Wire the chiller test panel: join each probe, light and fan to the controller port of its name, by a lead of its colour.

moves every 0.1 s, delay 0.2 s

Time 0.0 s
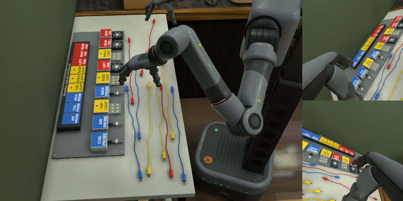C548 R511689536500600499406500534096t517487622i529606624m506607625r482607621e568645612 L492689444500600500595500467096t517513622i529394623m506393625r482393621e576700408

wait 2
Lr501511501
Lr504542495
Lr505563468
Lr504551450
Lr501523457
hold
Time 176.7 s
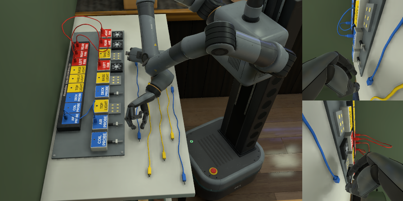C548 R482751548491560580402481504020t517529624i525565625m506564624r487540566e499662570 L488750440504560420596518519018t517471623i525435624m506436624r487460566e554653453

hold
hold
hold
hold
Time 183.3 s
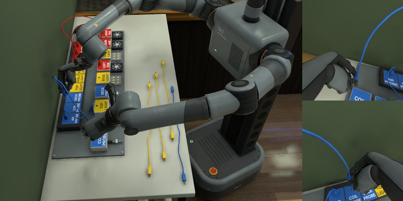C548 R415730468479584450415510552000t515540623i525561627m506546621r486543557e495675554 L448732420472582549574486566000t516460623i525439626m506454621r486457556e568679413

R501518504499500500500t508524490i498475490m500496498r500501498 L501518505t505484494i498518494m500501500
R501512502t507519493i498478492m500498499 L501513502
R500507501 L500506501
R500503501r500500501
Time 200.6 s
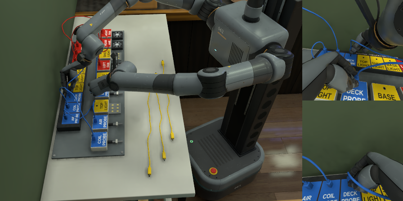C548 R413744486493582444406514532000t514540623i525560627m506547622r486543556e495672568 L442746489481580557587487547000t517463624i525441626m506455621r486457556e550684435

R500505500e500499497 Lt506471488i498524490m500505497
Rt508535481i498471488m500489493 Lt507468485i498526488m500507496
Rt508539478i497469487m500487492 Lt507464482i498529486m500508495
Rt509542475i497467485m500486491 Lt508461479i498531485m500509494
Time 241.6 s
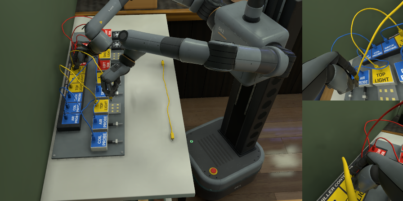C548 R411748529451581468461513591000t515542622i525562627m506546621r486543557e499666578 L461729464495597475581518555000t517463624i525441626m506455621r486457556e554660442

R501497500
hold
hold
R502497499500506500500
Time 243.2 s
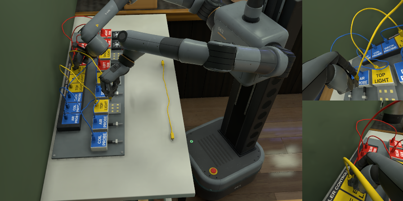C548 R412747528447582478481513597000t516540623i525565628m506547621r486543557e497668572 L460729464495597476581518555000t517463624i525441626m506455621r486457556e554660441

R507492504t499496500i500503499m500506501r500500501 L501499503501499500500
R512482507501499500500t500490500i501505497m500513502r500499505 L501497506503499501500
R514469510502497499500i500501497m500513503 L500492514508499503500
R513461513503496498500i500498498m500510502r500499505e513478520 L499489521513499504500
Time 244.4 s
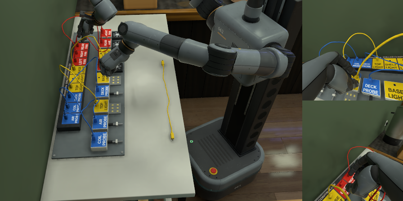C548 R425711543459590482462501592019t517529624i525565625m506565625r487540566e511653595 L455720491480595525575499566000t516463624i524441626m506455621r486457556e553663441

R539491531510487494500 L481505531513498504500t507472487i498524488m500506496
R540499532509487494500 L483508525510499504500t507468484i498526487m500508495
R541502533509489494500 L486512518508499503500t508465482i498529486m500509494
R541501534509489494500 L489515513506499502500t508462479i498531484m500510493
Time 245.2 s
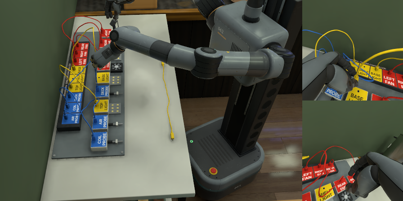C548 R459705571479598496431488572019t517529624i525564625m506565625r487540567e537674628 L442729510470582548573487567000t516462623i525441626m506457620r486457557e546676451

R533493531508490495500 L498522502
R527499527508491495500e534519510 L499521501501500501500m500502499r500500501
R519507520507493496500e530506507 L499518501501500501500
R511512511505495497500e522500505 L500514500
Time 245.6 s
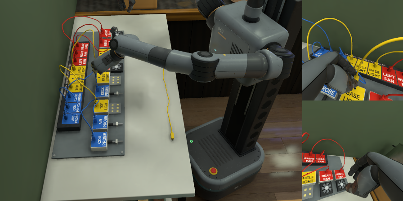C548 R473702585486599505420486559019t517529624i525564625m506565625r487540567e553688634 L441738511469581550573487567000t516462623i525440627m506456621r486456555e545681452

R505512504503497498500e512498502 L500509499
R501509501e506497501 L500505499
R500505500500499499500e503497500
hold
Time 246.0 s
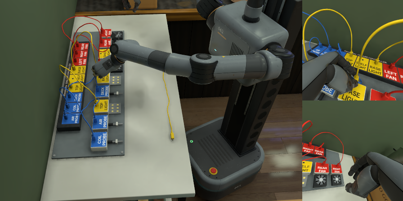C548 R476707588489599510417485554019t517529624i525564625m506565625r487540567e560687635 L441743511469580551573486567000t516462623i525440627m506456621r486456556e545683452

R500500500500500500500
hold
hold
hold
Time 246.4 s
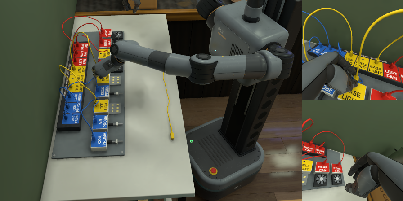C548 R476707588489599509417486553019t517529624i525564625m506565625r487540567e560687635 L441743511469580551573486567000t516462623i525440627m506456621r486456556e545683452

hold
L501503500500500502500
L501506501499500504500
L501507501498500504500
L501506501
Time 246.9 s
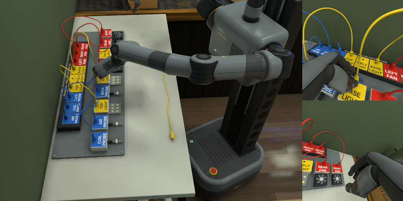C548 R476707588489599509417486553019t517529624i525564625m506565625r487540567e560687635 L441744511466580550574489567000t516462623i525440627m506456621r486456556e545683452

L501506500
L501506500
L500505500
L500504500
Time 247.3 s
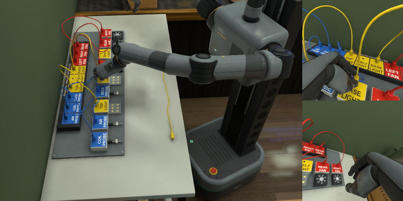C548 R476707588489599509417486553019t517529624i525564625m506565625r487540567e560687635 L442747511465580549574491567000t516462623i525440627m506456621r486456556e545683452

L500506500t504477491i498520492m500504498r500501500
L500507500500500500500t504473488i498522491m500505497
L500507500t505469486i498524490m500507496
Lt506465483i498526489m500509495
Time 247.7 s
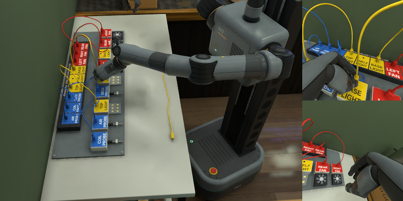C548 R476707588489599509417486553019t517529624i525564625m506565625r487540567e560687635 L441747511464579549574492567000t516462623i525441627m506456621r486457556e544684453

Lt507462479i498529487m500510493
Lt507459476i497531486m500512492
L499505502
hold
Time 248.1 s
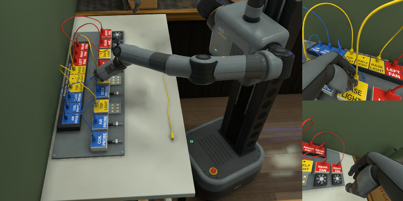C548 R477707588489599509417486553019t517529624i525564625m506565625r487540567e560687635 L442748511464579549574492567000t516460623i525440627m506457620r486457556e545684452

L500505501i497532485m500512492
hold
L499505500
hold
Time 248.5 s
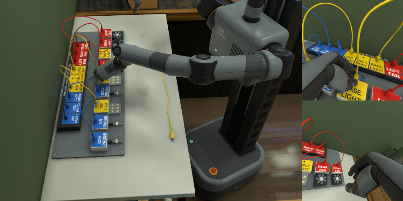C548 R477707588489599509417486553019t517529624i525564625m506565625r487540567e560687635 L442748511464579549574492567000t516460623i525439627m506457620r486457556e544684453

hold
hold
hold
L500505500
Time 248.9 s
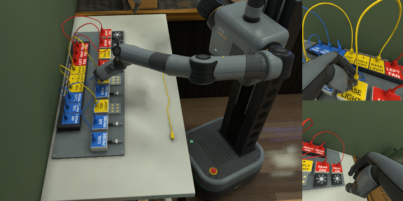C548 R477707588489599509417486553019t517529624i525564625m506565625r487540567e560687635 L442748511464579549574492567000t516460623i525440627m506457620r486457556e544684453

hold
hold
hold
L500506501t509457472i497535483m500514490
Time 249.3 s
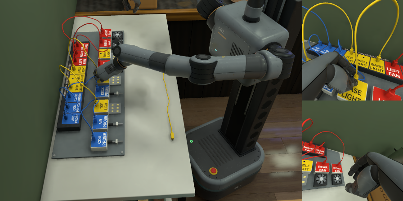C548 R477707588489599509417486553019t517529624i525564625m506565625r487540567e560687635 L442748511464579549574492567000t516460623i525439627m506457620r486457556e544684452

L500507502500499500500t509454469i497537482m500515489
L501509503500494499500t509454468m500516488
L502511503500488499500i497538481
L502513504499485499500
L502514504499487499500
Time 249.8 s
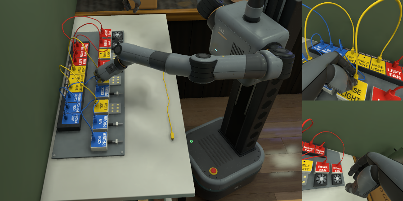C548 R477707588489599509417486553019t517529624i525564625m506565625r487540567e560687635 L442748511459579546568492573000t516459622i525439627m506457620r486457556e544683455

R498501501 L500514504499497498500
L498510502500508499500
L499507499500514499500
L499506498500514500500
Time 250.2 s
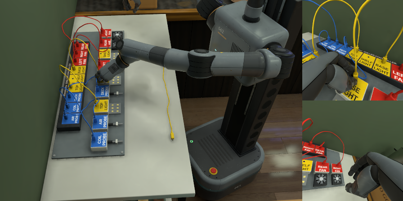C548 R476707588489599509417486553019t517529624i525564625m506565625r487540567e560687635 L442750512456579542562492578000t516458622i525439627m506457620r486457556e544683459

L500506499500503500500
R499501499 L501507500500492499500
R499501500 L502507502500486499500
L502507503500486499500
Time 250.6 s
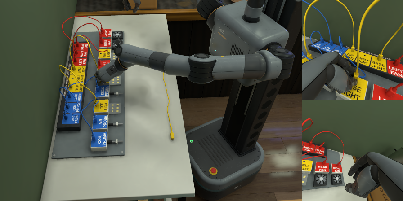C548 R477707588489599509417486553019t517529624i525564625m506565625r487540567e560687635 L442751512460579546567492573000t516458622i525439627m506458619r486457556e544684456

L501504503500491499500
L500501502
L500497501
L500494501
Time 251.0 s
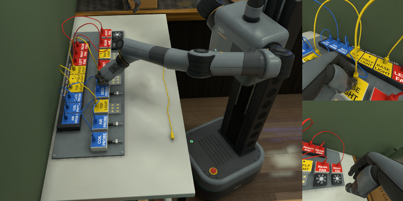C548 R476707588489599509417486553019t517529624i525564625m506565625r487540567e560687635 L442751512455579540557491582000t516458622i525439627m506458619r486457556e543683460

L500493501
L501493500
L501493500500500501500
hold
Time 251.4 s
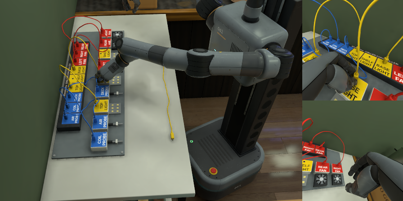C548 R476707588489599509417486553019t517529624i525564625m506565625r487540567e560687635 L442750512455580540557491582000t516458622i525438627m506458619r486457556e543683460

hold
hold
hold
Lt508459474i497536483m500512492
